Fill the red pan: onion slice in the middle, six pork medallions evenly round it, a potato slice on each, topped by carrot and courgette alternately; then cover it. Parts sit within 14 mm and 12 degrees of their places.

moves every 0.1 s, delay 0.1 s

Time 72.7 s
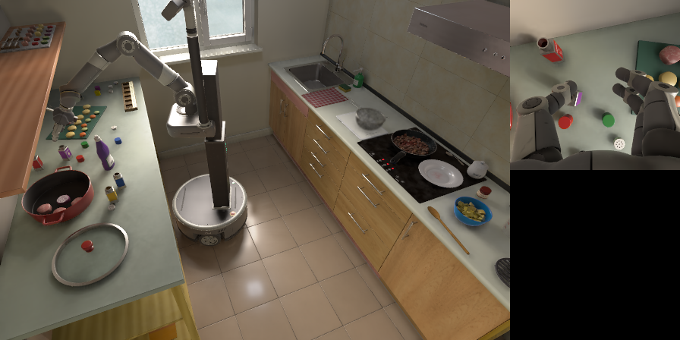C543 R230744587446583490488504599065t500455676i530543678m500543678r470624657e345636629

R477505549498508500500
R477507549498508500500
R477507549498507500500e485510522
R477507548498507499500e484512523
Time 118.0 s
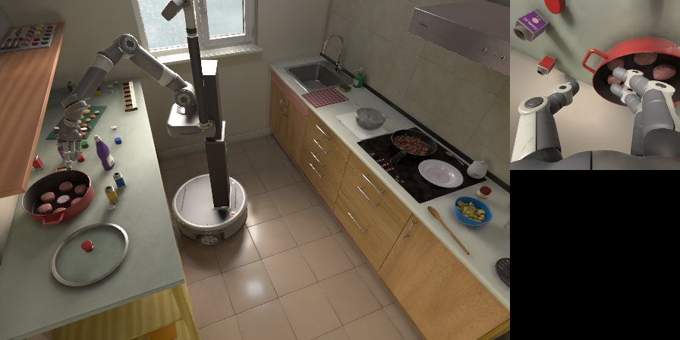C543 R268733535453586482568523431057t500459675i530539678m500539678r470622660e343637629

R479506549503499502500t500500501r500504496
R480508549503500502500
R479509549504500502500
R479510549504500502500
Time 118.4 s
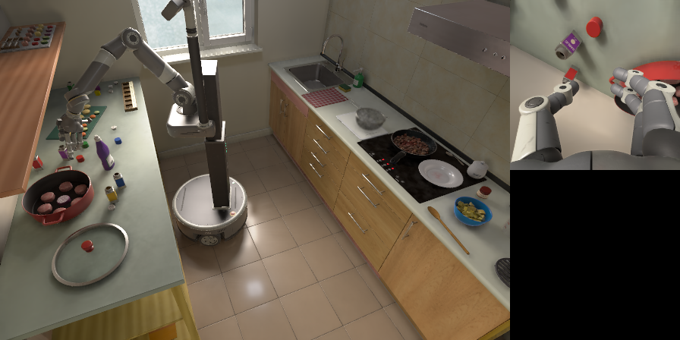C543 R259736557450586486568529433057t500459676i530539678m500539678r470622659e346634639

R479509548503500503500e502499520
R478509549503500503500
R478510549503500502500
R478510548503500502500
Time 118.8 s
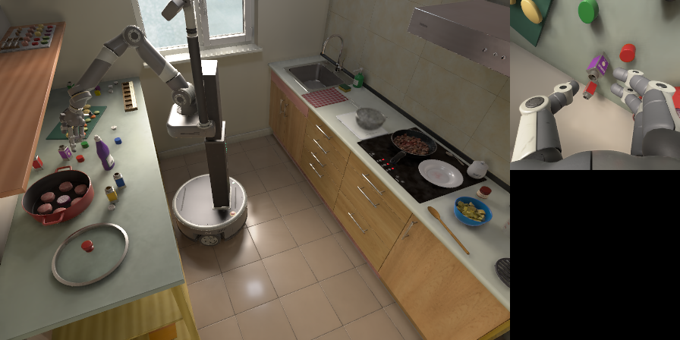C543 R250740576447584489567534434057t500459676i530539678m500539678r470622659e346634645

R478511548503500502500
R477511548504500502500
R476511548504500502500
R476511547503500502500
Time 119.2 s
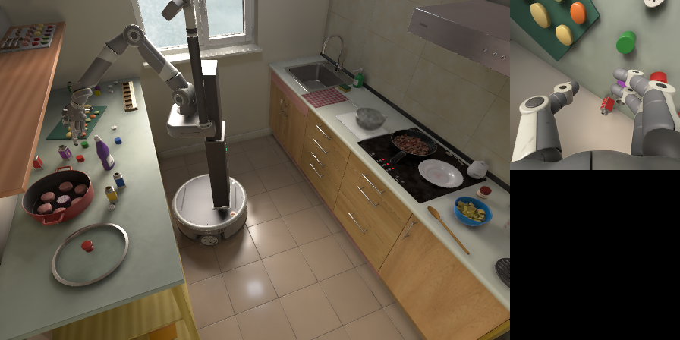C543 R240744598445583493567539436057t500459676i530539678m500539678r470622659e345635652

R476512547503500501500e490510521
R475512546503499500500
R473513546503500498500
R472515543503500494500
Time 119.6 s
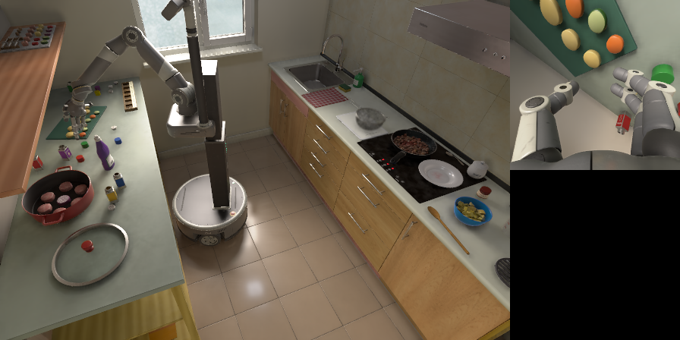C543 R227751621445584497567542439057t500459676i530539678m500539678r470622659e339642664

R471518539502499490500
R472519533502499486500
R476518524502500483500
R481515514501500483500
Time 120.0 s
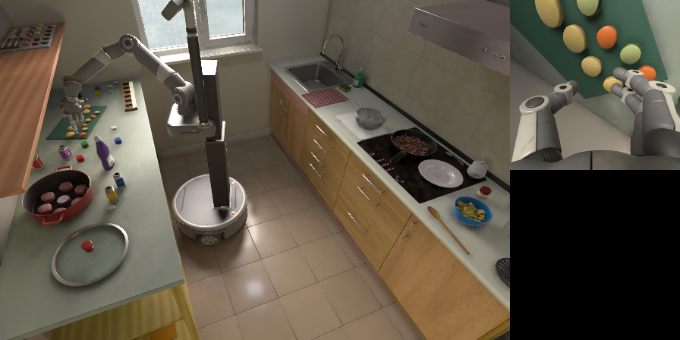C543 R217758635461592499574531440057t500459676i530539678m500539678r470622659e330654671

R486512509501499484500
R490509507501499484500
R494506504501500484500
R497505501501500486500
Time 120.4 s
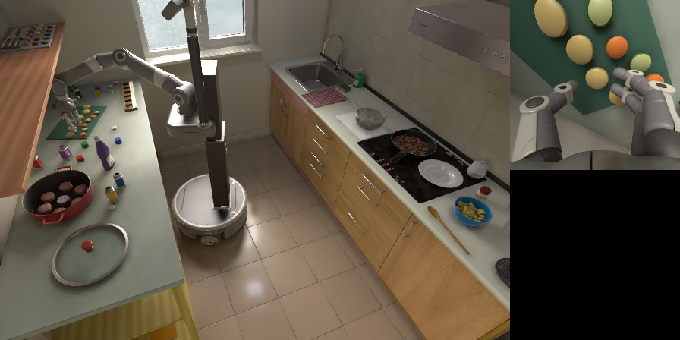C543 R212763639486599499580511442057t500459676i530539678m500539678r470622659e317671666

R498505500501500490500
R499505500501501494500
R500503500501501497500
hold
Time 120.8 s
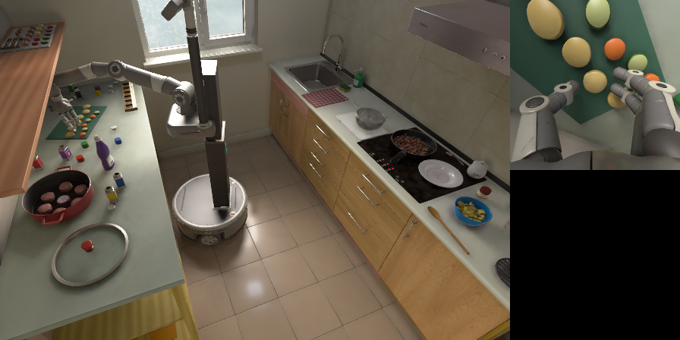C543 R212766639500600500581500441057t500459676i530539678m500539678r470622659e309685655

R500499500
hold
R500501500501500500500
R500506500503500498500
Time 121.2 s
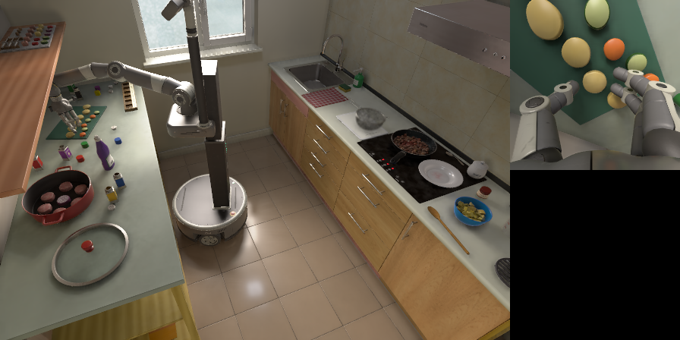C543 R212765639500600500581500441057t500459676i530539678m500539678r470622659e309685655

R500510500504501497500
R500511499
R500509500
hold
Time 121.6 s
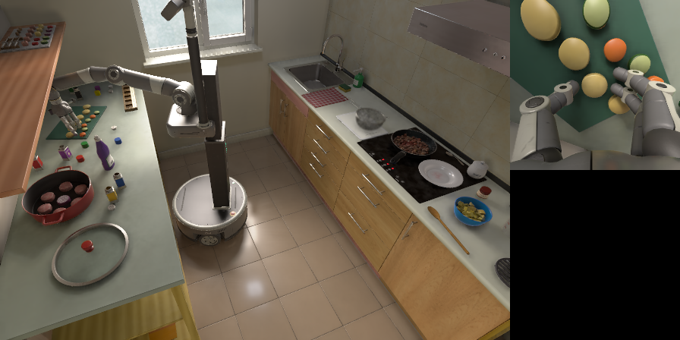C543 R212769639503600504580500440057t500459676i530539678m500539678r470622659e307689651

hold
hold
hold
Rt500506500i500494500m500494500r500503497
Rt500504500i500497500m500497500
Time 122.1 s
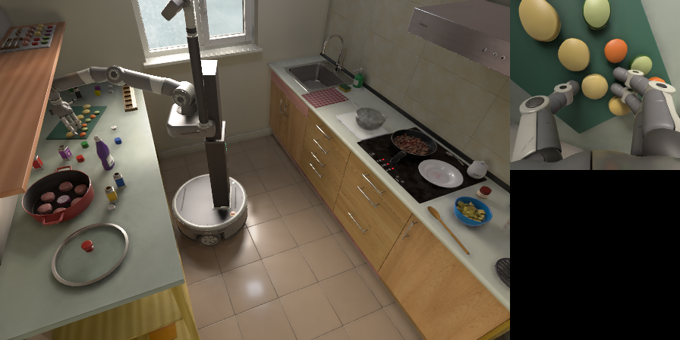C543 R212770639503600504580500440057t500459676i530539678m500539678r470622659e307690652

Rt500504499i500497500r500501499
Rt500506498i500496499m500496499r500497502
Rr500495504
Rt500505499i500496499r500494504
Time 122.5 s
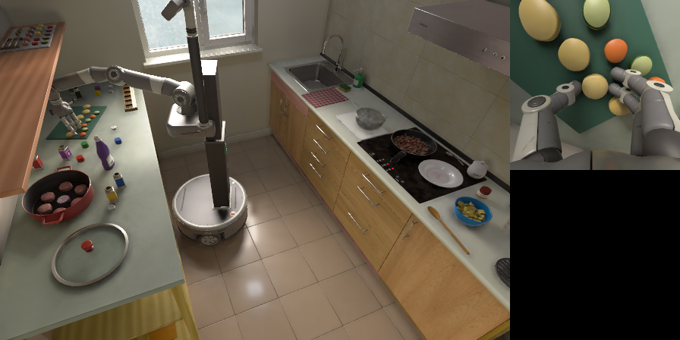C543 R212770639503600504580500440047t500465675i530534678m500534678r470617663e307690652

Rm500497500r500497502
R500498500r500499501
R500495500i500499500m500496500
R501491500499500502500t500503500i500499500m500495499
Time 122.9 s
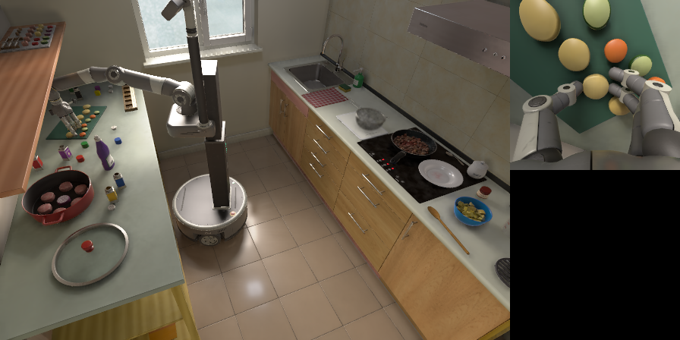C543 R212769639503600504580500440045t500467675i530531677m500535678r470610669e307689651

R501488500497500505500r500501499
R503487499494500508500i500499500
R507488494493500510500i500499500e520466537
R514486484493500511500t500504499
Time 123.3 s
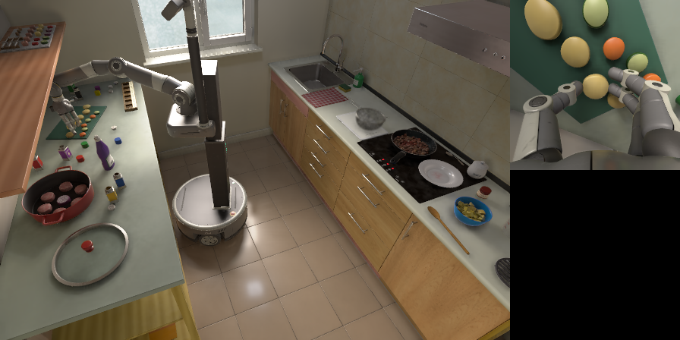C543 R213765638494600498580504440045t500466675i530531677m500534678r470608670e311681658

R520483476493499510500i500499500
R524480469493499510500
R527480465493500510500
R530479462493501509500
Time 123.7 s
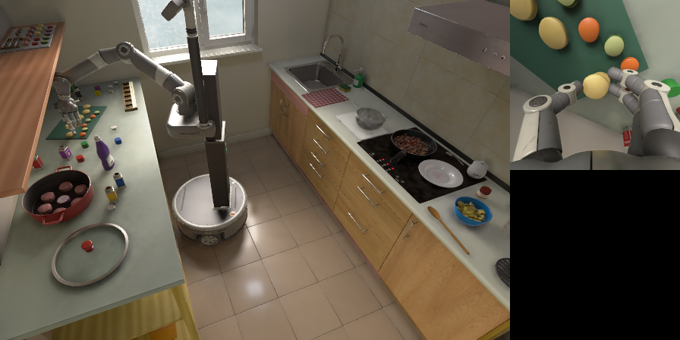C543 R221757626478597489579511440044t500467675i530530677m500534678r470607671e322664671

R531479461493503508500
R530479460492505507500
R529480459492507506500
R528481459493508504500
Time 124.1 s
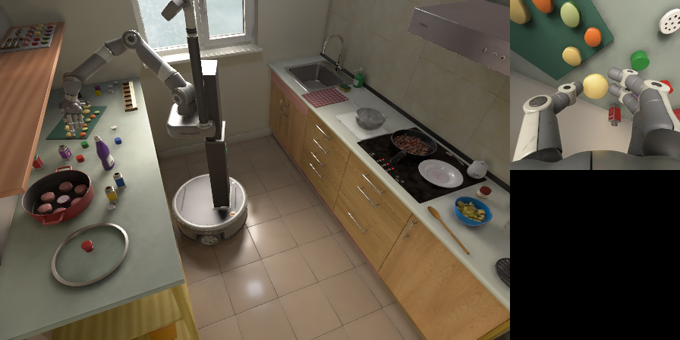C543 R234748609464591480573514434044t500467675i530530677m500534678r470607671e335649671

R528481457493508502500
R526482457494509500500e516481480
R525482457495509499500
R524484456496508498500
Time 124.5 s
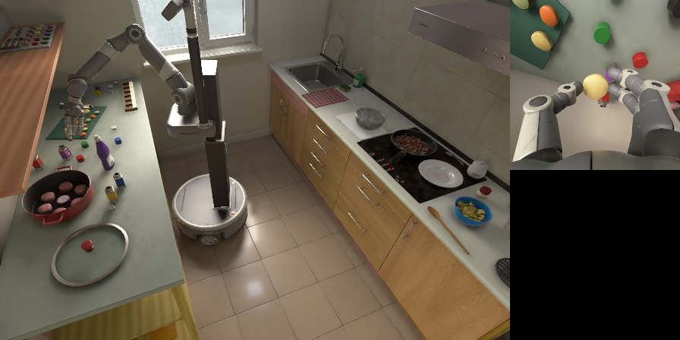C543 R246740590459588477563510423044t500467675i530530677m500534678r470607671e344638663

R525486454497508498500
R524487453497508497500
R524489453497509497500
R523492453497509497500
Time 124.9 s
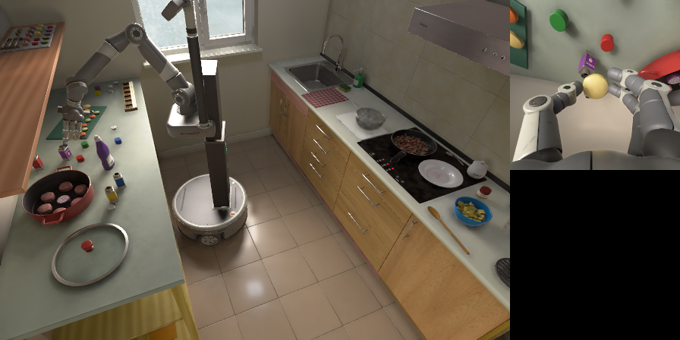C543 R257733569459589478553504415044t500467675i530530677m500534678r470607671e348633650

R523494451497508498500
R522496451497508498500
R522500452497509498500e496505472
R522504452496509499500e495507471
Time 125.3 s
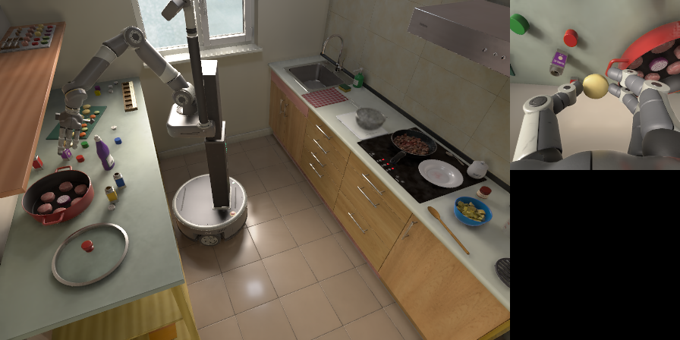C543 R267731548459589480541498409044t500467675i530530677m500534678r470607671e349632637

R521508452495508500500
R521512452495508501500
R521517454494508502500
R520520455493508503500
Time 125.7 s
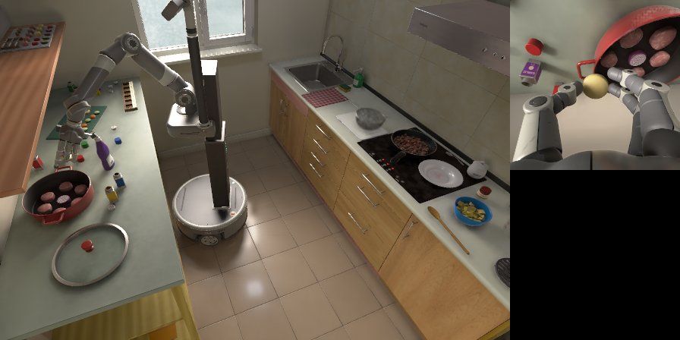C543 R276736526456588480528492404044t500467675i530530677m500534678r470607671e347635623

R520522457492508503500
R518520462493507503500
R513516471494505503500
R508512482496503502500
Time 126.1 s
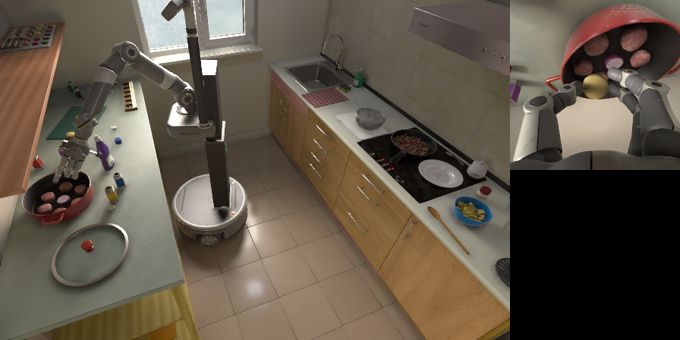C543 R284746507450583476516482403044t500467675i530530677m500534678r470607671e349641605

R504509492
R502506498499500500500
hold
hold
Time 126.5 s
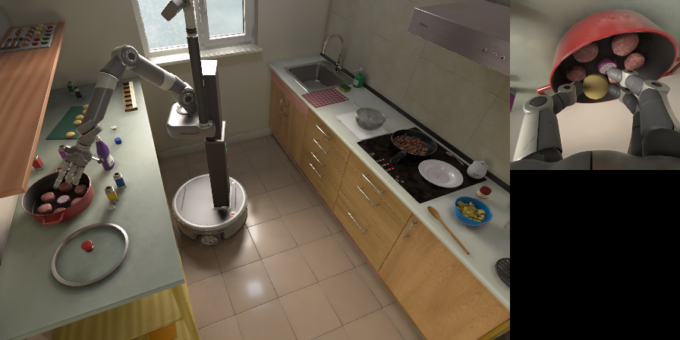C543 R285749504449582475515480403044t500467675i530530677m500534678r470607671e349643603

hold
hold
R499501500502500498500
R499503500504500495500
R498505499506500491500
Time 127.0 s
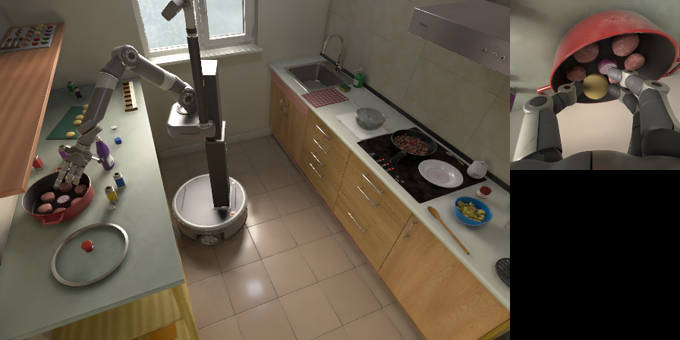C543 R285749505450583476515481403044t500467675i530530677m500534678r470607671e348643603

R498506499508500488500
R498507500508500486500
R498507500509500486500
R498507499509500486500
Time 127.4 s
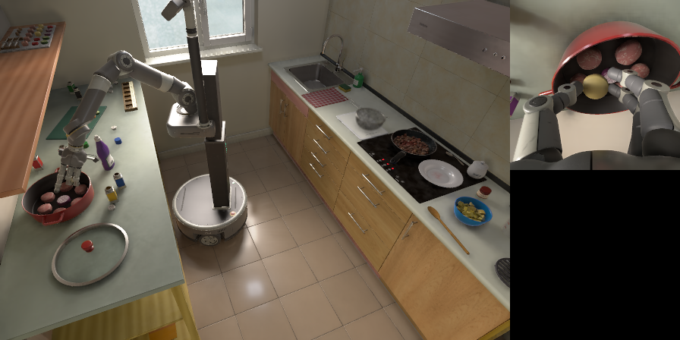C543 R285751505465592486512489401044t500467675i530530677m500534678r470607671e341650601

R499508498509500486500
R498508499509500486500
R497508500509500487500
R498508500509499488500
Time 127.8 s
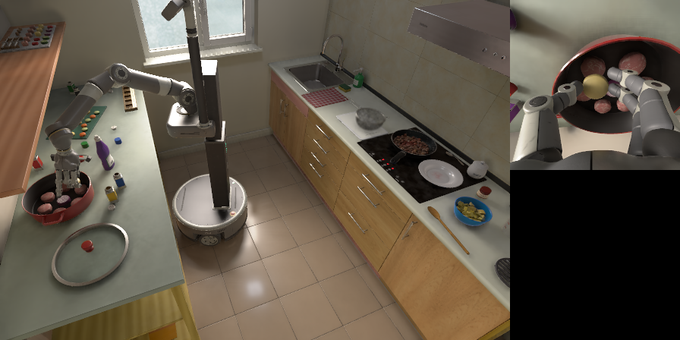C543 R284755504488599501512502401044t500467675i530529677m500534678r470607671e335668589

R499508499508499488500
R500512499506500491500
R500518500503500496500
R500517501502500499500
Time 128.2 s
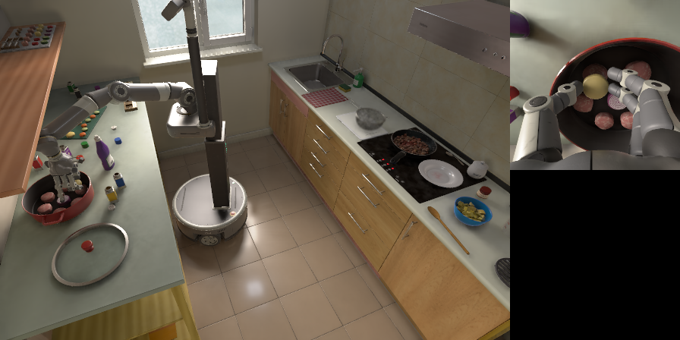C543 R285760504504599511513510401044t500467675i530529677m500534678r470607671e334682580

R500512501
R500506500
hold
hold
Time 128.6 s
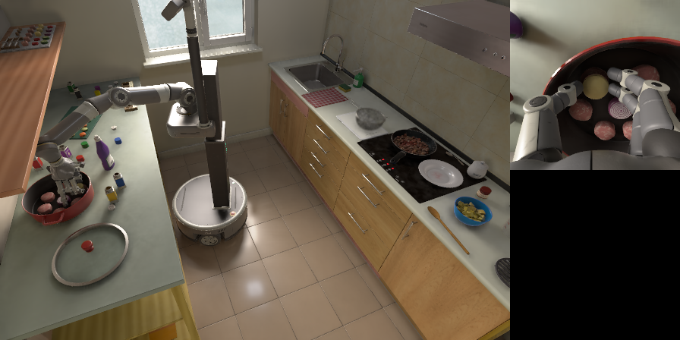C543 R285765504504599512514511402044t500467675i530529677m500534678r470607671e334684579

hold
Rr500504497
Rt500501500m500498500r500502499
Rt500499500m500501500r500501500
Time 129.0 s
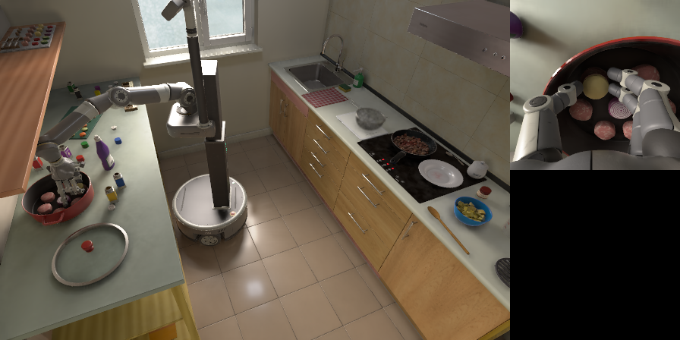C543 R285765504504599512514511402044t500467675i530529677m500534678r470606671e334684579

Rt500498500i500502500m500502500
Rt500497500i500504500m500503500
Rt500497500i500504500m500503500
Rt500497500i500505500m500502500r500506496
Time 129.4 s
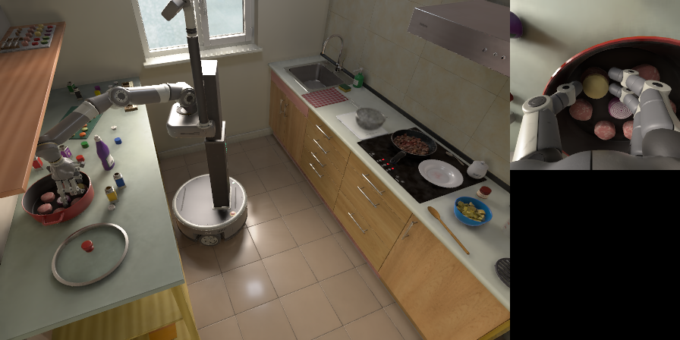C543 R285765504504599512514511402049t500464675i530532677m500536678r470606672e334684579

Rt500497500m500501500r500508495
Ri500503501r500514490
R500494500499500501500i500502501r500510492
R500487501498500503500r500506495
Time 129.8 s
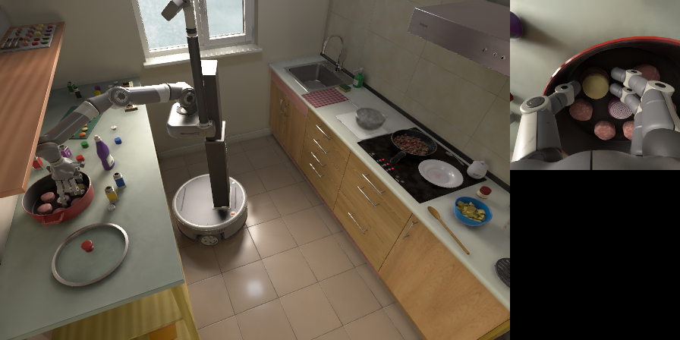C543 R284764504503599512513511402053t500461675i530537678m500538678r470616664e334683580

R500483502496500507500r500505496e498470519
R501484502494500511500
R500483504492499514500
R500481507491499515500r500505495
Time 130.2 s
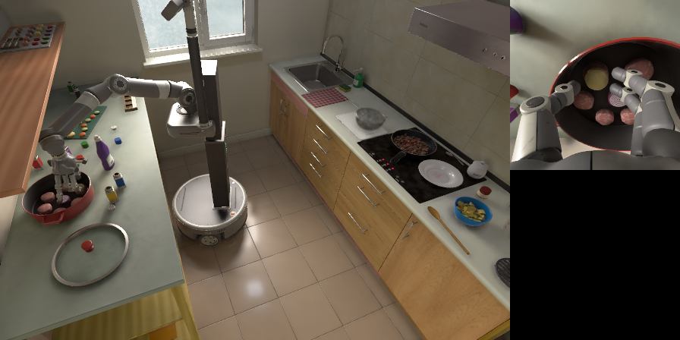C543 R284757505488599503513505401053t500461675i530537678m500538678r470620661e335667590

R497476515491500515500r500504496
R492471522491501514500t500498500i500502500m500501500r500504496
R488470531492502512500r500503497
R486472538493503509500
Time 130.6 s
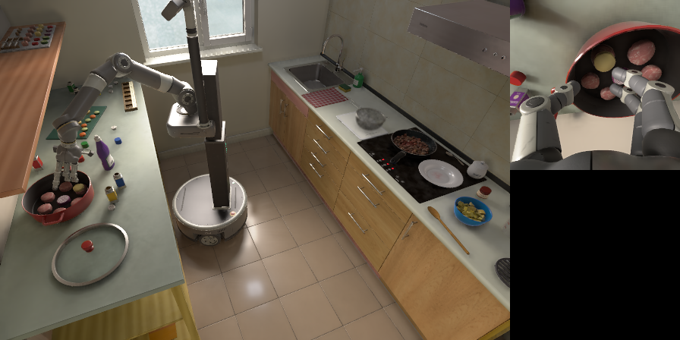C543 R281747512469595492512495401054t500461675i530538678m500538678r470620661e339652602

R484476543496504505500
R483481545498504502500r500503497
R483485546499504501500r500503497e508484532
R482487547500505500500r500503497
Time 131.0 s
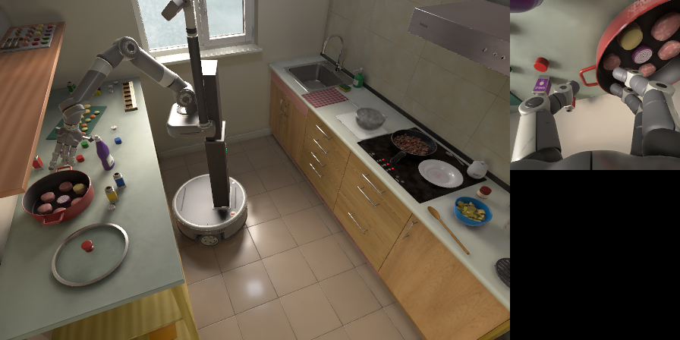C543 R274737531461591488507490401056t500460675i530539678m500538678r470618663e346638618

R481491548500505499500r500504497
R481495548500504499500
R481498548500504499500
R481502549500505499500r500505496
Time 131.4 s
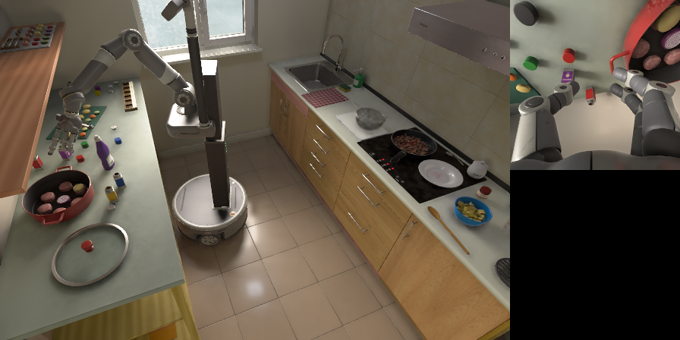C543 R265733555461591490499489401056t500460675i530539678m500538678r470620662e350632632

R481507548500505499500r500505496
R480510547500505500500r500504496
R479513546500505500500
R479516545500504499500r500503497
